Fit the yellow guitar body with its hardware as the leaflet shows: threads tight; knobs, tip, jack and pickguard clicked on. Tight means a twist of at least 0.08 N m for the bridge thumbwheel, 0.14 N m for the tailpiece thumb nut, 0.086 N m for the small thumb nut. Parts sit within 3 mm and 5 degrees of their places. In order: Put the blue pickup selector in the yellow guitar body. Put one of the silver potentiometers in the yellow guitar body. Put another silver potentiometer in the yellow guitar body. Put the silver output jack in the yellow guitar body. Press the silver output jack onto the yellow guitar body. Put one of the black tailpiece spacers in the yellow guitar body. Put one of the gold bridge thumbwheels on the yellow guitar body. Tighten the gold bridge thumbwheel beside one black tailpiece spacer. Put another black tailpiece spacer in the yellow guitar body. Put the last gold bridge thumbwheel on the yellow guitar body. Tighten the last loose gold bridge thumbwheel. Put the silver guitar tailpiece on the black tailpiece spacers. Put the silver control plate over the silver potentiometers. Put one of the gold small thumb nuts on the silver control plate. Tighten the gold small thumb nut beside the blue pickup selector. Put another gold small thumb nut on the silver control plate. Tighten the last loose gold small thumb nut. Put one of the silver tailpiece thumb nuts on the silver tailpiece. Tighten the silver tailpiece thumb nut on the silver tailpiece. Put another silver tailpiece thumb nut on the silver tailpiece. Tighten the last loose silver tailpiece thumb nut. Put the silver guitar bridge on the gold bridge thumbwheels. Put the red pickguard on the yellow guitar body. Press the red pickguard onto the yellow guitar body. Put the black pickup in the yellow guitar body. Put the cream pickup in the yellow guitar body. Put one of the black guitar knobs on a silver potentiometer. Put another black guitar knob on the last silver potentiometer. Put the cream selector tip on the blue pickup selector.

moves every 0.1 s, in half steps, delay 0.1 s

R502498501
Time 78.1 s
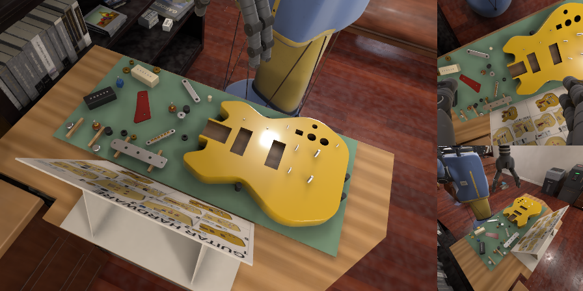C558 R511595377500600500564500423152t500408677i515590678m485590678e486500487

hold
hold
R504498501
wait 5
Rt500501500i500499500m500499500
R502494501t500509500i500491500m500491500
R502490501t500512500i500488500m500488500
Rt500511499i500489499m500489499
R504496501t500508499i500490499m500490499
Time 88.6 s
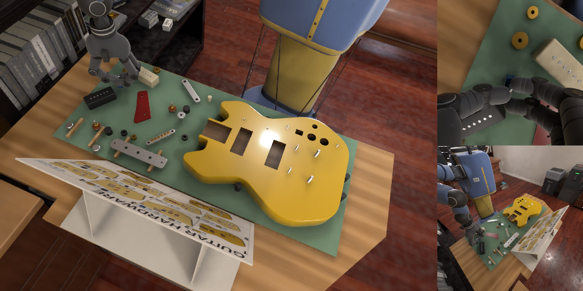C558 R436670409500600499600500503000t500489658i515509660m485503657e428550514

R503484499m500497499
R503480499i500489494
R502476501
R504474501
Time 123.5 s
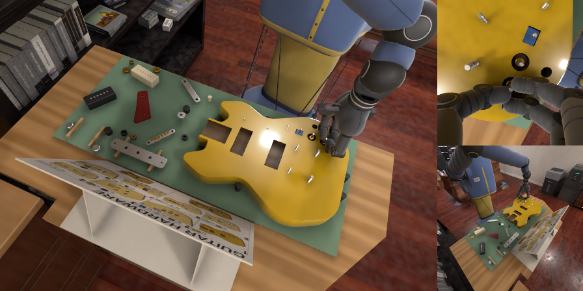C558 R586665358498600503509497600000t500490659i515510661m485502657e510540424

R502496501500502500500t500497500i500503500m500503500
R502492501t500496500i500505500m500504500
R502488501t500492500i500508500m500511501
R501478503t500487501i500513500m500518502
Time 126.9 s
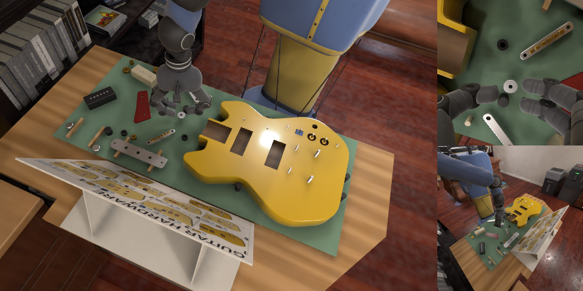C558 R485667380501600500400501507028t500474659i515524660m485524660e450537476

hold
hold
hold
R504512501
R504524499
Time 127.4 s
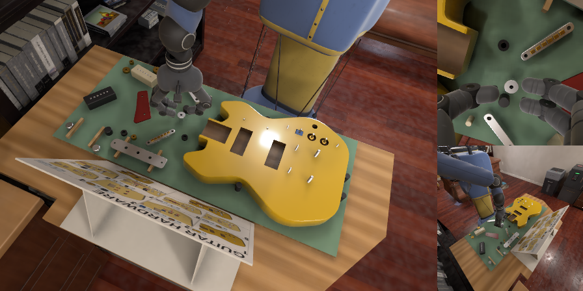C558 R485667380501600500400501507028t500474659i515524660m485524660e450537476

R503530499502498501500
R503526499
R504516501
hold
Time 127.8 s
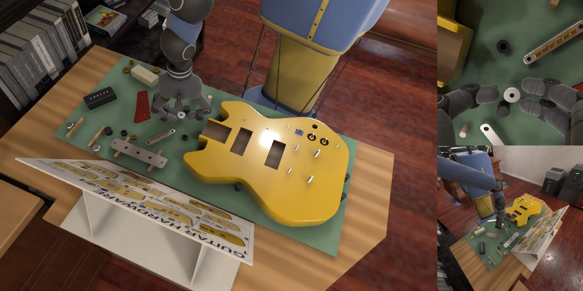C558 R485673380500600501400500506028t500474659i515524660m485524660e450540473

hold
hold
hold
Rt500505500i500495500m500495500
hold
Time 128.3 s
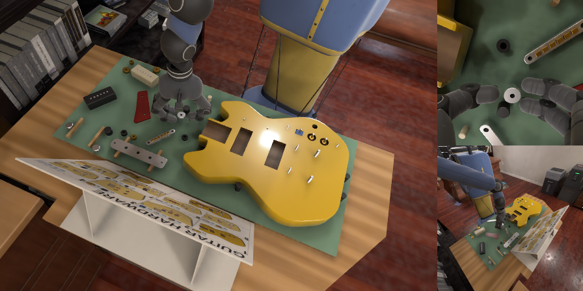C558 R485673380500600501400500506028t500474659i515524660m485524660e450541473

Rt500505500i500495500
Rt500503500i500495500m500495500
Rt500503500i500495500
Rt500503500i500495500m500495500
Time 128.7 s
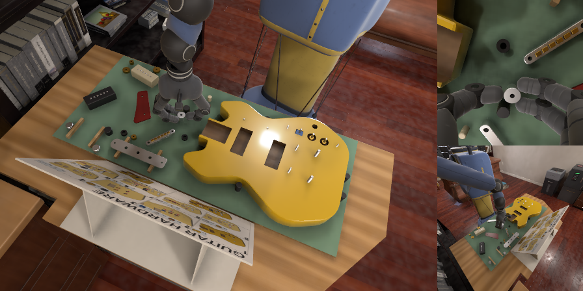C558 R485673380500600501400500506016t500480659i515518660m485518660e450541473

Rt500498500i500498500m500501500
R502498501t500501499i500499499m500499499
Rt500504497i500498498m500497498
Rt500505497i500497498
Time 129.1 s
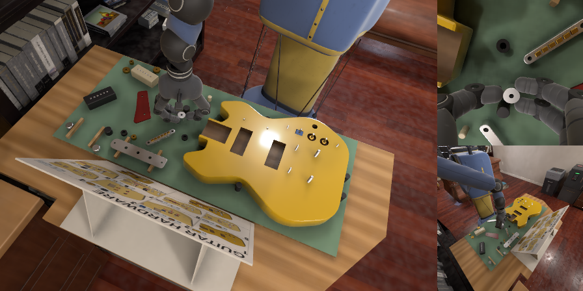C558 R485673380500600501400500506014t500480659i515516660m485517660e450541473

R502494501t500503499i500498499
R502490501t500503499i500497499m500496499
R502484501
R504480501t500504499
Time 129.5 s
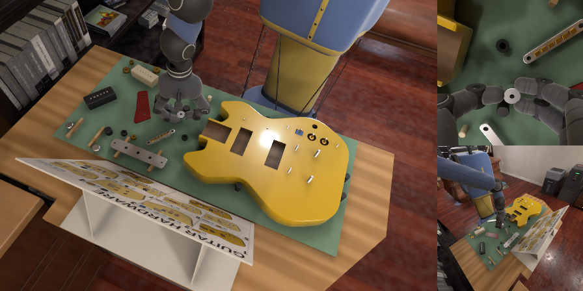C558 R485673380500600501400500506012t500481658i515515660m485516659e450540473

R504476501i500497499
R504474501m500496498
R502482501t500504498i500496499m500495498
hold
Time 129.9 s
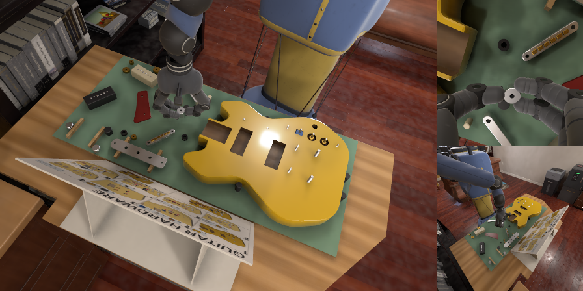C558 R485668380500600500400500506011t500481658i515514660m485516660e450538475

R503496499t500505498
Rm500495498
hold
Ri500496498
R504486501
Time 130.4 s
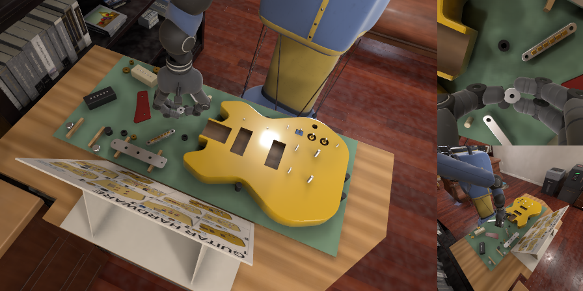C558 R485668380500600501400500506011t500482658i515514660m485516660e450538475

R506462502499502502500m500494498
R524442498499504502500
R554434496500508500500e525468494
R586448492500512500500e533472478
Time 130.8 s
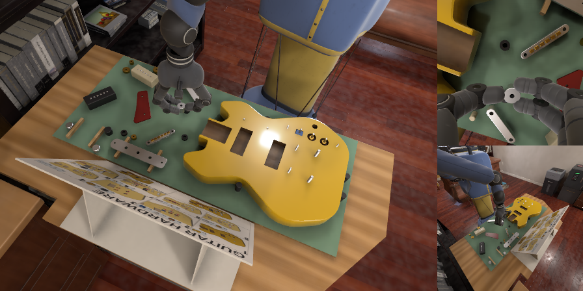C558 R487661380500600500400500508011t500482658i515514660m485515660e452534476

R606472488500512500500e537486462
R617492488502512501500
R618498489500514500500
R620498489500514500500
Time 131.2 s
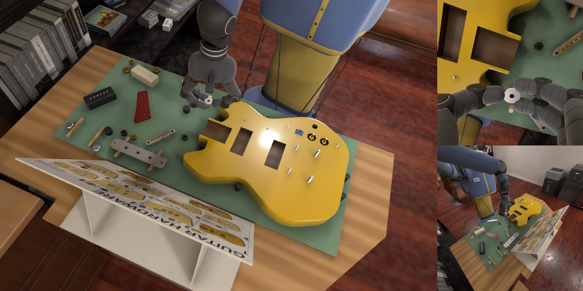C558 R507655378499600500401499516011t500482658i515514660m485515660e460530469

R618498491501512498500
R620498489501512498500e550504443
R618498489500512500500e553502445
R622498490500512500500e557504441
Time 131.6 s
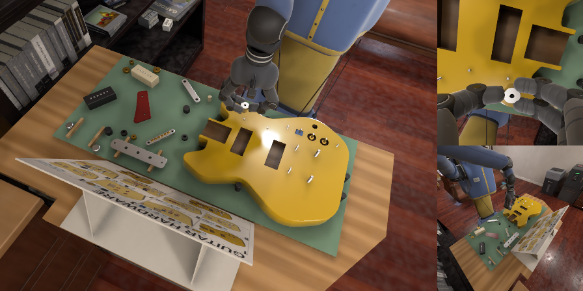C558 R531655376499600501403499526011t500482658i515514660m485515660e470530458

R618498491500512500500e556508443
R618498489499514497500e560510443
R618500489499514497500
R616502490500512500500
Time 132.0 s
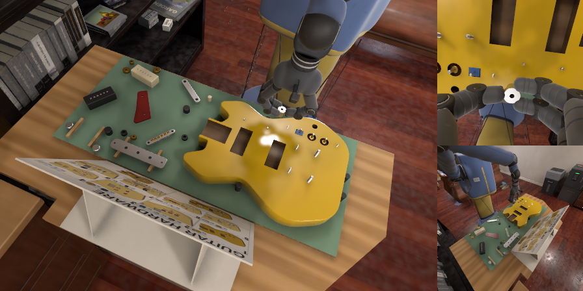C558 R553655374499600501406499533011t500482658i515514660m485515660e484530445

R607510491500510500500
R586518492498510499500
R550526496
R522522499
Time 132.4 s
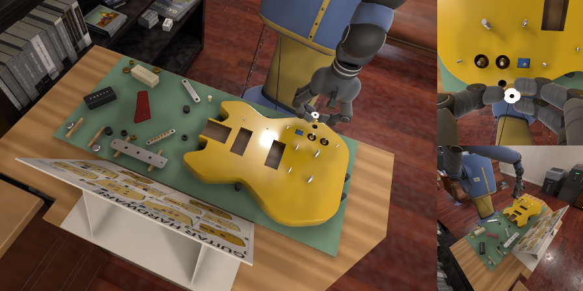C558 R578657371499600500410499543010t500482658i515514660m485515660e497533435

R504510501501502498500
R501502503
Rm500494496
hold
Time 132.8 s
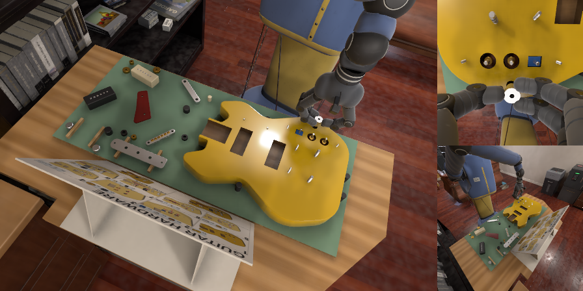C558 R580660371499600501410499544010t500482658i515514660m485515660e498536432

hold
hold
Rt500504499i500498499m500496498
hold
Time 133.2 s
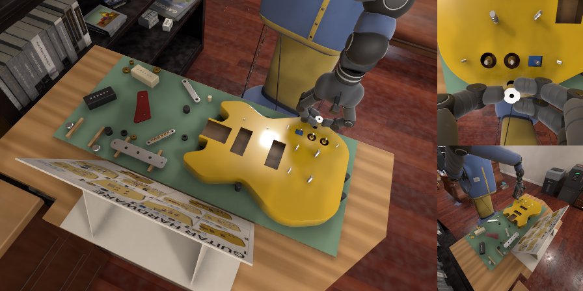C558 R580660371500600501410499544010t500482658i515514660m485515659e498536432

hold
R502500501t500504498
R500504500
R501508498
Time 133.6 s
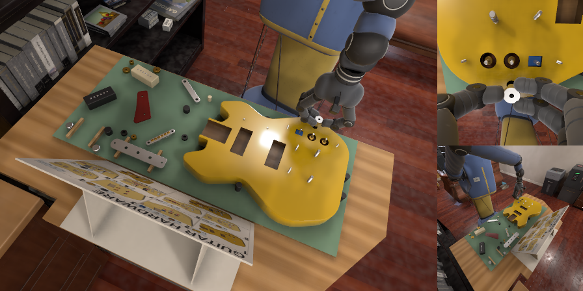C558 R580661371500600501410499544011t500481659i515514660m485515659e498536432

hold
R502502501
R502502501
R502504501
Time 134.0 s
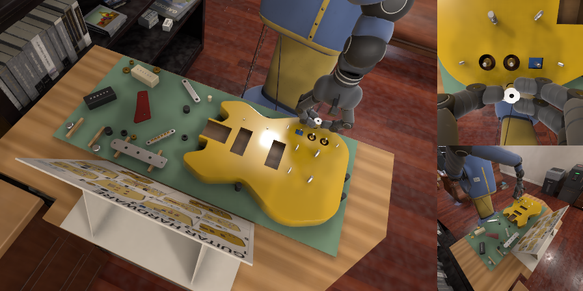C558 R580662371500600501410499544011t500481659i515514660m485515659e498537432

R502506501
R502508501
R502510501
R502512501t500505498i500497499
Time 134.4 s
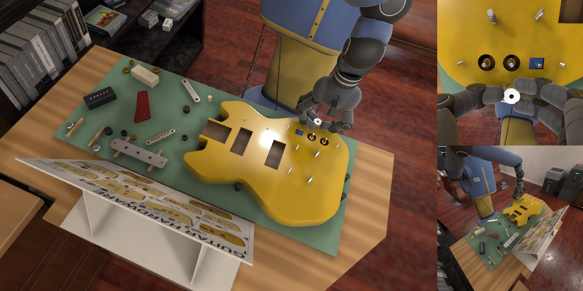C558 R580663371500600501410499544010t500481659i515514660m485515659e498538431

R502510501
R502510501t500506497i500496498m500496499
R502498501
hold
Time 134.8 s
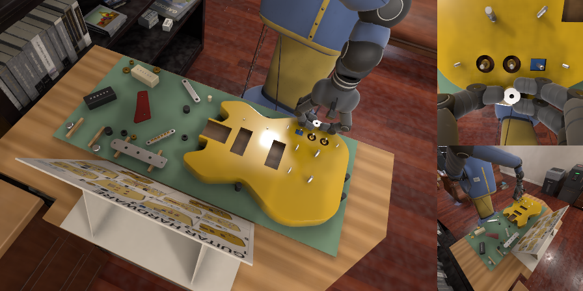C558 R580665371500600501410499544010t500482658i515514660m485514658e498539430

hold
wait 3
Rt500505498
Rt500502499i500498499m500498499
R502496501499498502500t500499500i500501500m500501500
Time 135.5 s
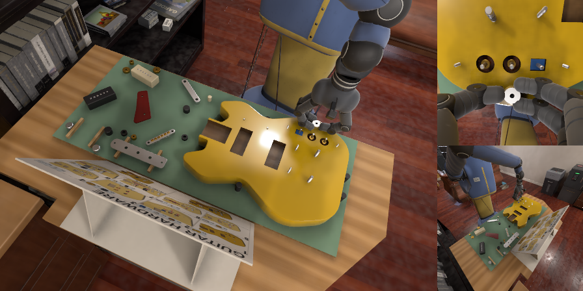C558 R580665371500600501410499544010t500482658i515514660m485515659e498539431

Rt500498500i500502500m500502500
R502494501500500500500t500497500i500503500m500503500
R502480501t500497500i500504500m500504500
R502468501t500496500i500507500m500505500
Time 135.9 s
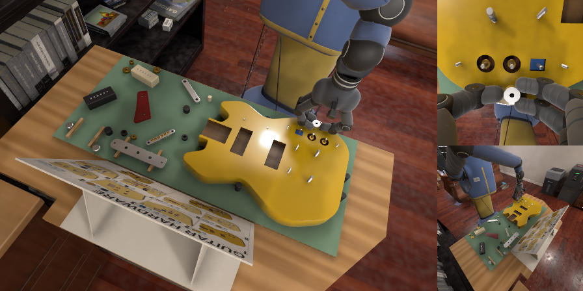C558 R580664371499600501410499544016t500479659i515517660m485517660e498538431

R504472501i500505500
R501486503
R491496507
R478498514m500501500
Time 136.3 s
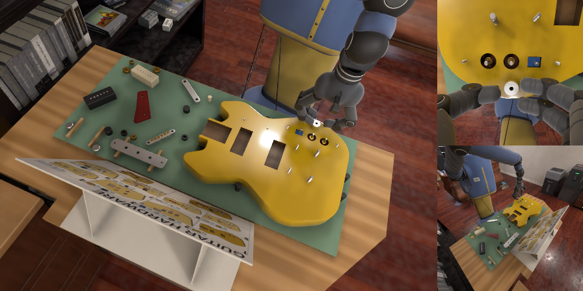C558 R580660371499600500410499544024t500476659i515522661m485522660e498536432

R475502517498500499500
R478504515
hold
R499500504
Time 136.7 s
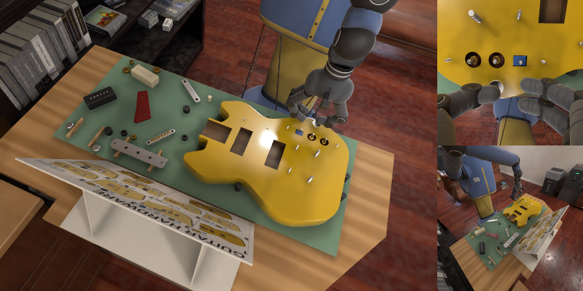C558 R574661374500600499410500544024t500476659i515522661m485522660e493536435

hold
hold
hold
R503502499
R503506499502502501500
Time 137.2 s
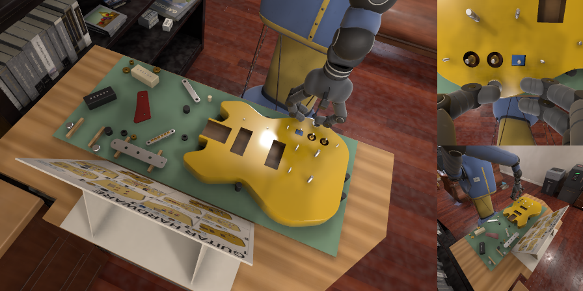C558 R574661374500600500410500544024t500476659i515522661m485522660e492536435

R503510499
R502510501
R502512501
R500514500
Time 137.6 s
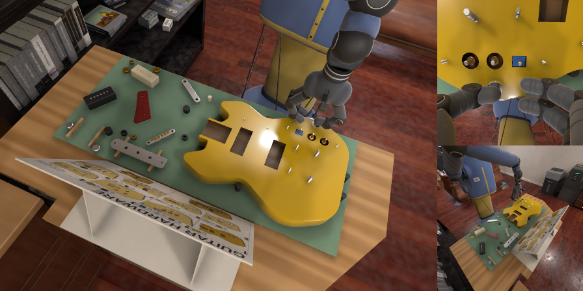C558 R575662374500600500410500544024t500476658i515522661m485522660e492537435

R500516500
R499516502t500499503
R499520502
R497522501t500498504
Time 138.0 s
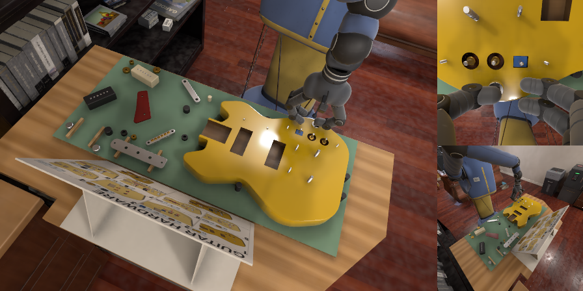C558 R575663373501600500410501544023t500477656i515522661m485522660e492538434

R500520500t500498504
R499522502t500497505
R497526501t500497506
R503500499500500500500t500496507
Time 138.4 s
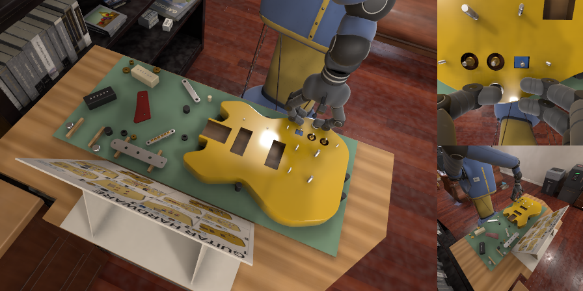C558 R575664373501600499410501544022t500478655i515522661m485522660e491539434

R499498502501500503500t500495508
hold
Rt500495505
hold
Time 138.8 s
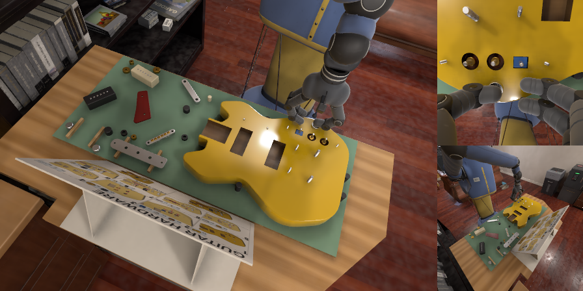C558 R575664373502600499410502544023t500477659i515522661m485522660e491539434

hold
R499498502502500505500t500495504
R499488502
R502466501
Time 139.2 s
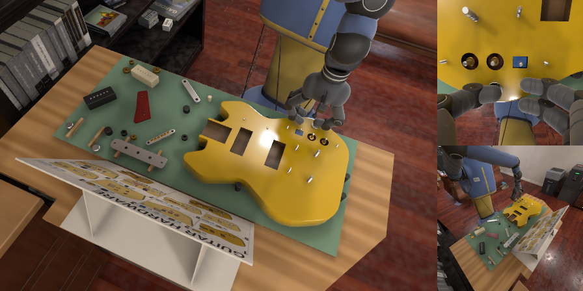C558 R574663373500600500410500544024t500476660i515522661m485522660e492538434

R496446499499504502500t500498500
R465436496500518500500t500502497
R430444494500536500500t500503496
R398464488500548500500t500503497
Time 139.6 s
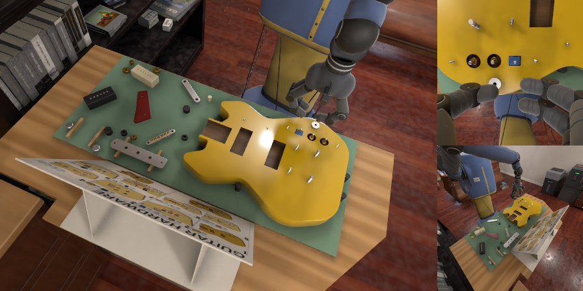C558 R572654373499600500413499549027t500473662i515522661m485522660e491533438

R384486487502554501500e435508541
R379496487501556503500e439510540
R379496487499556502500e456486546
R381496488499556502500e463484546
